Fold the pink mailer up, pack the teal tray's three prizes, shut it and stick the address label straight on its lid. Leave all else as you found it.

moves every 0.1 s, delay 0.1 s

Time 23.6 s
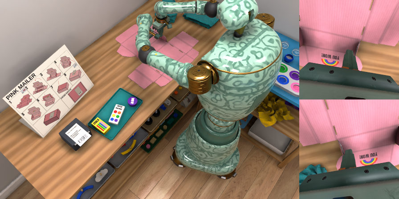C557 R517815578500600500433500426000e589752568 L492814550500600500433500426000e497751478

R556492497 L508492445e465492448
R558495495 L510496443
R557501494 L511502444
R556506493 L512506444
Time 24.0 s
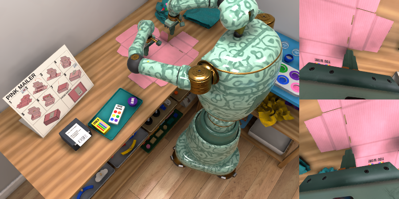C557 R538811577499600500433500426000e610751582 L494810529499600501433500426000e483748458

R555511491 L513511445
R555515490 L515515446
R552521489 L516521450
R547527488 L516527454
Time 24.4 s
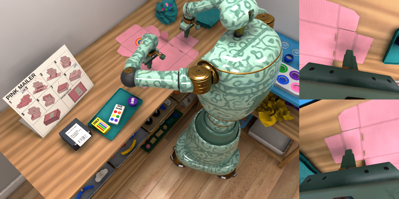C557 R561815574499600500433500426000e632752587 L500815507499600500433500426000e478749438

R539536486 L517536462
R529541486 L516541471
R516534491 L510533484
R506521497 L504521495
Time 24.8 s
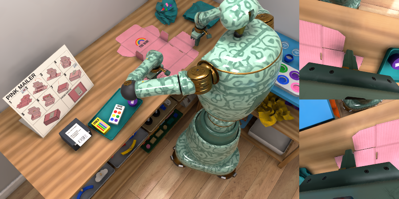C557 R578830568500600500433500426000e646758586 L506829490500600500433500426000e479757426

R501509500 L501509500
hold
hold
R499503497500500500500 L504503503
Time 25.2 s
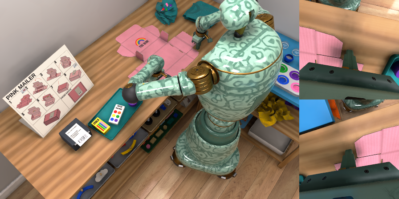C557 R579834568500600500433500426000e647760585 L507834489499600500433500426000e479759425

R497502494 L507502506
R495502491 L509502508
R494502492 L507502508
R495502493 L505502506
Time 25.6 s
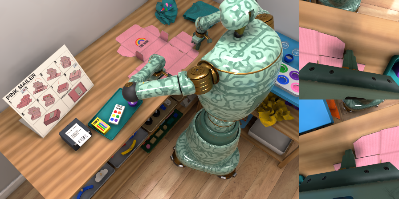C557 R578834566500600501433501426000e645761585 L509834490499600499433499426000e480760428

R497501496 L503501504
R498497497 L502496503
R498491498 L502491503
R497485497 L503485503
